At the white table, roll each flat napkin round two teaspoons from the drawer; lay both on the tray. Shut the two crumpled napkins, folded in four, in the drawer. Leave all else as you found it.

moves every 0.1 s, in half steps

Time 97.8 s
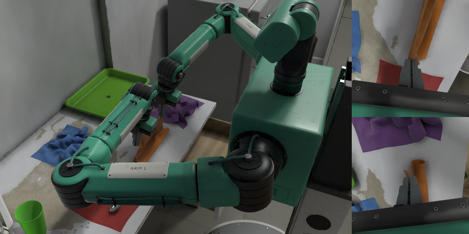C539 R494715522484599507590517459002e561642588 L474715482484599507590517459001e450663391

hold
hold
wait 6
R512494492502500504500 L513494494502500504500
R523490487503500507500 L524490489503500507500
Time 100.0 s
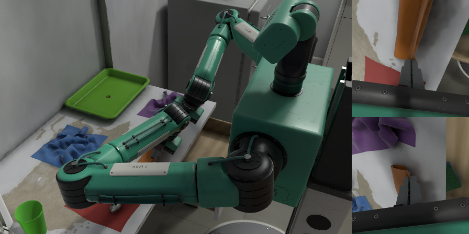C539 R510724515467593515585537462002e563650589 L490724475466593516584537461001e451668394

R512526492503500507500 L512528492503500507500e504520505
R508524494503500505500 L508526494503500507500e503516503
R505516496502500504500 L505516496
hold
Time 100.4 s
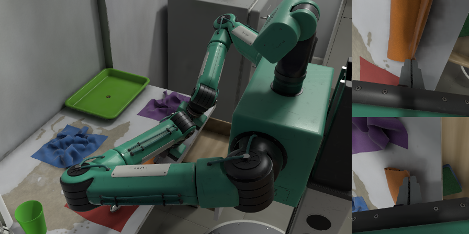C539 R512730514462591517583542462002e562654589 L492730474462591517583542463001e452672395

hold
hold
R507506497497500493500 L505506497496500491500
R513512494492500484500 L511514495492500484500
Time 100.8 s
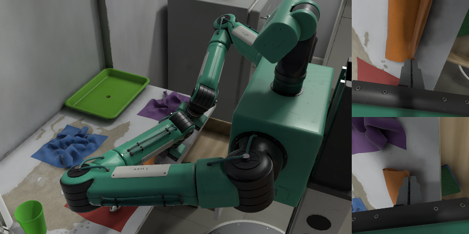C539 R513731513465592515584538462002e562655589 L493731474465593516584538462001e452672395

R512512492490500478500 L512514492491500480500
R510508493490500478514 L510508493491500480515
R506504495 L505502496494500487500
L504500498497500495500
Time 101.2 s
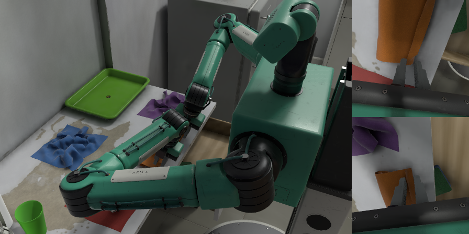C539 R514733513476596510588526460016e562654589 L494733473476596511588527460016e452674393

hold
hold
hold
R505488497497500495503 L506488493498500496503
R511478495496500491506 L511478490496500491506
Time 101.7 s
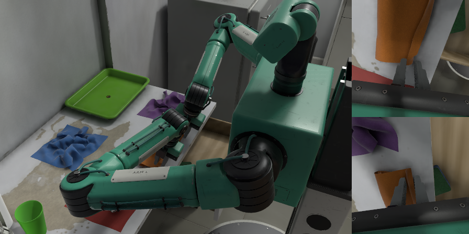C539 R515732512477597510588525460019e563653589 L495732473478597510588525460017e452674393

R510472493495500489500 L510472489495500489500
R508472494495500489508 L506472489495500489500
R500474496495500489500 L500470487496500491500
R493474494496500491507 L496470482496500491500
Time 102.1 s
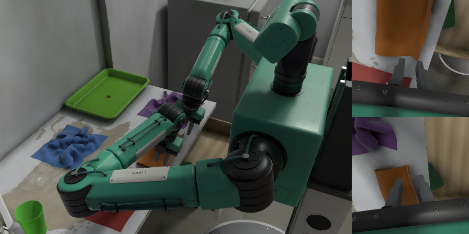C539 R516727512485599506590516459030e563650589 L496726471485599507590516459022e452671391

R487474491496500491500 L491468476496500491500
R479472488496500491508 L486468469496500491500
R469474486496500491500e470478487 L480468461497500493500
R462474485497500493507 L476466454497500493500
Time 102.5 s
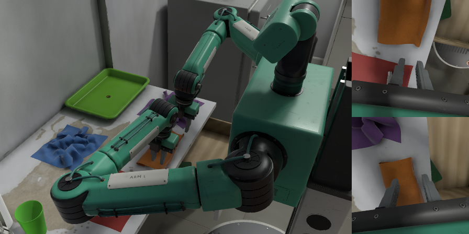C539 R513722510491600504591510459045e559646588 L494721466491599504591510459022e450667383

R455476483497500493500 L472464449496500491500
R450476482496500491508 L468464444496500491500
R442476480496500491500 L461464441496500491500
R441476481497500493500 L460464442496500491500
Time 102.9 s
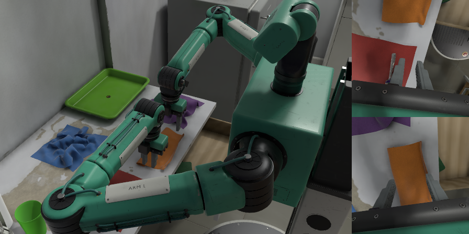C539 R501716506498600500591502459060e551643583 L486712454498600501591503459022e451663367

R461486487 L475478461
R487494495
R503498501500500500500 L502498499
R503498503
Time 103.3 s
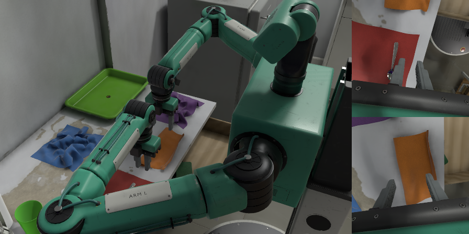C539 R496715504500600500591500459060e547643581 L483710449500600500591500458022e452661361

hold
hold
hold
R503500501 L503498501
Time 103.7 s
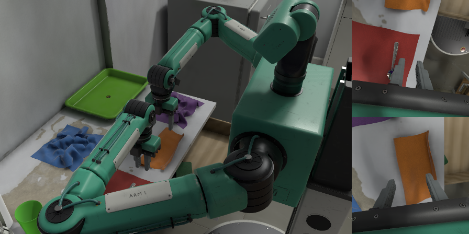C539 R496715504500600500591500459060e547643581 L483710449500600500591500459022e452661361

Le499494503
hold
hold
hold
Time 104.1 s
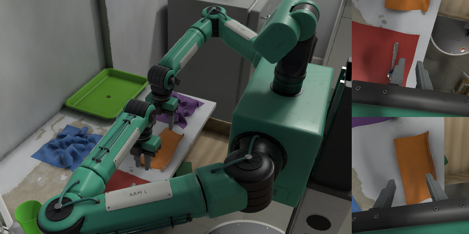C539 R496715505500600500591500459060e547643581 L483710449500600500591500458022e452660361

R489530490500500500497
R476562482
R476570482500500500496e467536480 L500500500
R483556488e475526483
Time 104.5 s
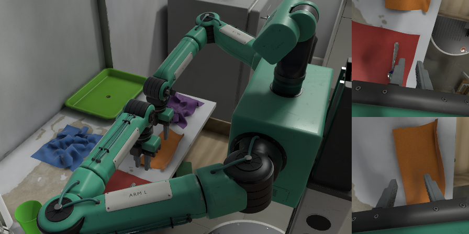C539 R492726502501600500591499459053e542648578 L483710449500600500591500458022e452661361

R494542492
R498534496
R502530499
R502526499
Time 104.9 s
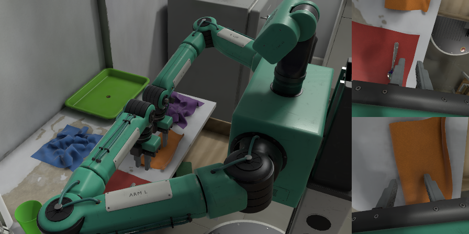C539 R491734501500600500591500459053e540652576 L483710449500600500591500458022e452660361

R502518499
R502510499
R502504499
hold
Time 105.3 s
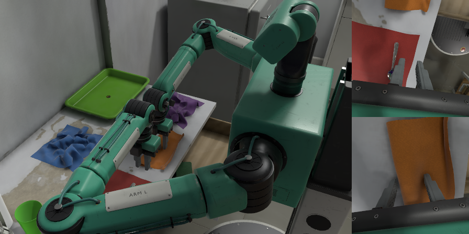C539 R491736501500600500591500459053e540654576 L483710449500600500591500458022e452660361

hold
hold
R501498502500500500497
hold
R502498499500500500497
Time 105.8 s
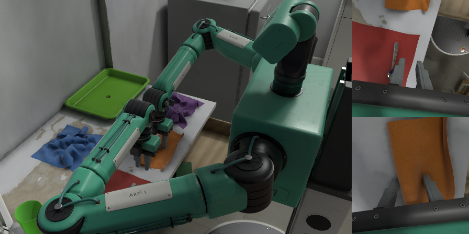C539 R491736501500600500591500459047e540654576 L483710449500600500591500458022e452660361

hold
R502498499500500500497
hold
R502500499501500502497
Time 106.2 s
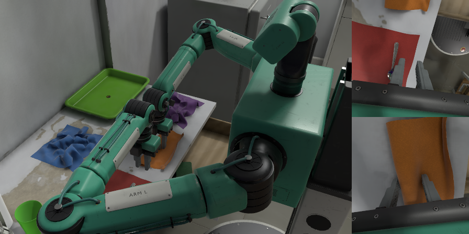C539 R491736501500600500591500459041e540654576 L483710449500600500591500458022e452660361

hold
R502498499500500500497
hold
R502498499500500500497
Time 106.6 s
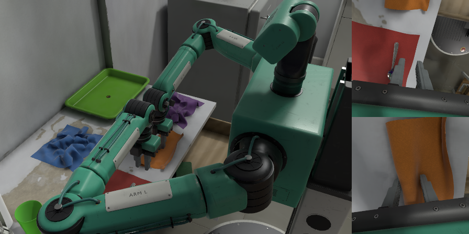C539 R491736501500600500591500459035e540654576 L483710449500600500591500458022e452660361

hold
R502498499500500500497
hold
hold
hold
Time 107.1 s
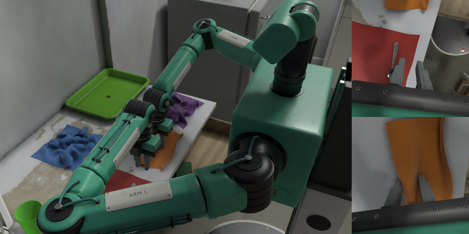C539 R491736501500600500591500459032e540654576 L483710449500600500591500458022e452660361

R502500499500500500497
hold
R502498499500500500497
hold
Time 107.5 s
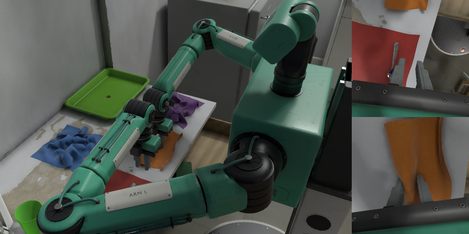C539 R491736501500600500591500459026e540654576 L483710449500600500591500458022e452660361

R501498502500500500497
hold
R502500499500500500497
hold
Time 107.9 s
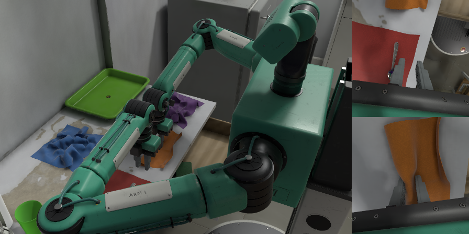C539 R491736501500600500591500459020e540654576 L483710449500600500591500458022e452660361

R502498499500500500497
hold
R502498499501500502497
hold
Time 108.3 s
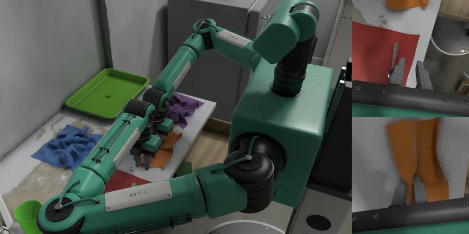C539 R491736501500600500591500459014e540654576 L483710449500600500591500458022e452660361

R502498499500500500497
hold
R500498500500500500497
hold
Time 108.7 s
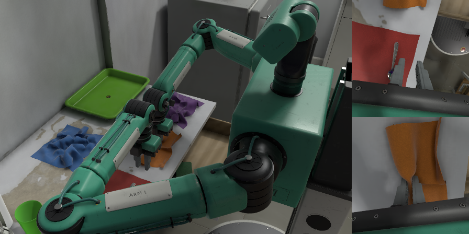C539 R491736501500600500591500459009e540654576 L483710449500600500591500458022e452660361

hold
hold
R502500499500500500497
R502500499500500500507
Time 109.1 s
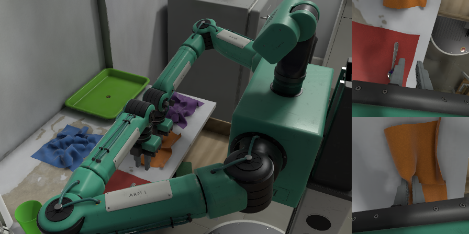C539 R491736501500600500591500459008e540654576 L483710449500600500591500458022e452660361

R502500499500500500507
hold
hold
hold
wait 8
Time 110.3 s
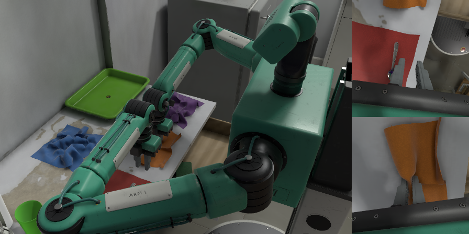C539 R491736501500600500591500459009e539654576 L483710449500600500591500458022e452660361

hold
hold
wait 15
R501486502502500504500
R497474503503500505500
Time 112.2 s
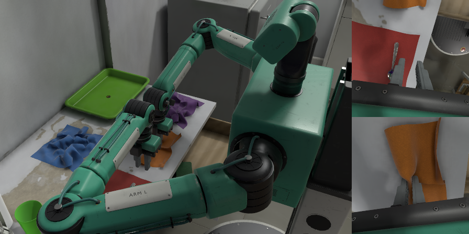C539 R491735501499600500591501459009e540654576 L483710449500600500591500458022e452660361

R493468503503500507500
R492468502503500507500
R491470504503500507500
R489472505504500509500
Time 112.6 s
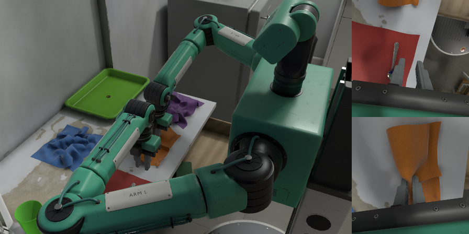C539 R488729502493600503591507459009e540650577 L483710449500600500591500458022e452660361

R485474507507500515500
R484476508508500518500
R481476511510500522500
R477476513512500521500
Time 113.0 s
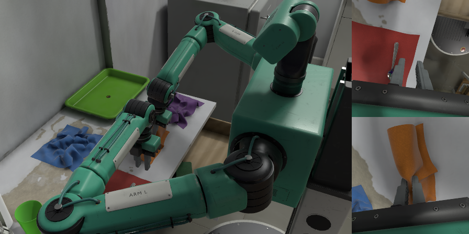C539 R484724504480598509589522460009e541647577 L483710449500600500591500458022e452660361

R475476512512500521500e497482497
R473478513510500522500e499484498
R471480513510500522500e500490500
R473482513510500522500e497494497
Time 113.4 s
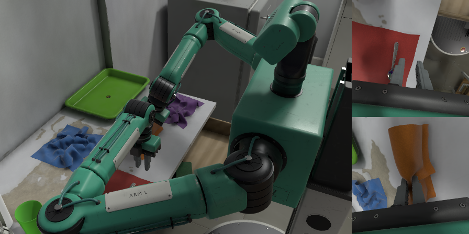C539 R478720507465593516584538462009e541644577 L483710449500600500591500458022e452661361

R482486508
R495494503503500505500
hold
hold
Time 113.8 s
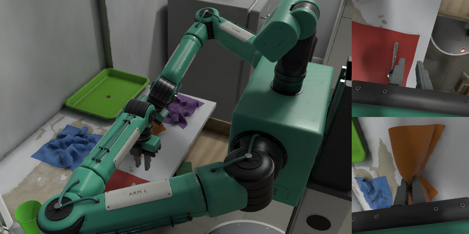C539 R476719508461591517582542462009e541643577 L483710449500600500591500458022e452660361

hold
hold
hold
hold
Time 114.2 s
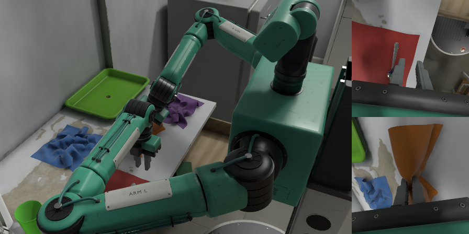C539 R477719508461591517583542462009e541643577 L483710449500600500591500458022e452660361

hold
hold
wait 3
R482498508506500513500
R463496519512500525500
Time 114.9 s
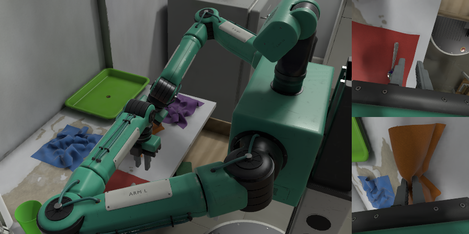C539 R474719509456588520580548464009e541643577 L483710449500600500591500458022e452660361

R454494524514500531500
R456492520515500533500
R462492518517500532500
R466494518517500532500
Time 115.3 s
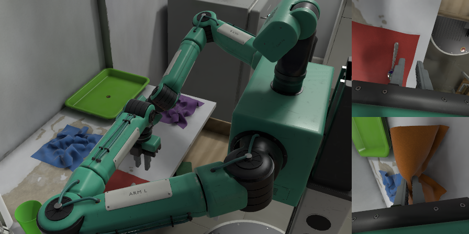C539 R465717513438573528567568470009e539646576 L483710449500600500591500458022e452660361

R470492516515500533500
R473492513514500531500e490516493
R478492510514500531500e487510491
R482494504514500531500e464470470
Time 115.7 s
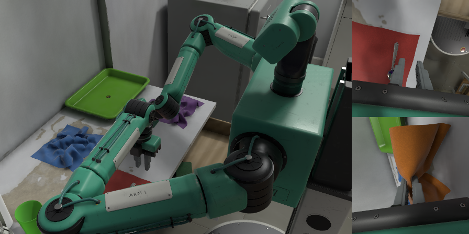C539 R459717515425557534552582476008e537649574 L483710449500600500591500458022e452661361

R489494496513498529500e427388424
R492492497512498525500e402334369
R495494509511502519500e416362362
R498498510507504510500e453434414
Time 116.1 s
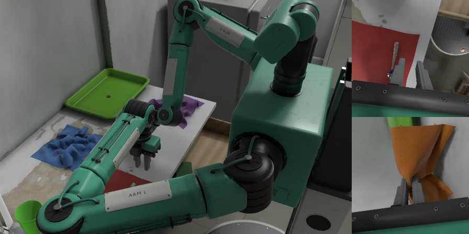C539 R457716516415538537534593485008e522624553 L483710448500600500591500459022e452660361

R505514506e477490460
R506526504e482508475
R504524500e482510480
R503512497
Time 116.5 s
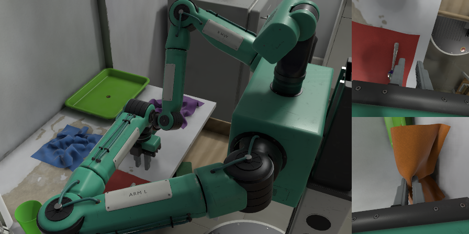C539 R457721516416538538534593485008e518623546 L483710449500600500591500458022e452660361

hold
hold
hold
hold
R510502498
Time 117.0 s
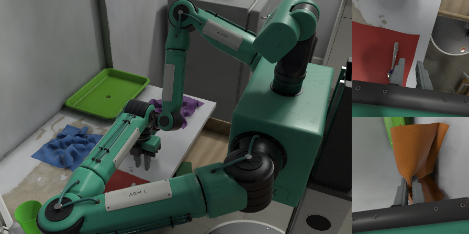C539 R458721516416538538534593484008e517623546 L483710449500600500591500458022e452660361

R515506495499500498500
R518510492498500496500
R518508492
R518508492499500498500
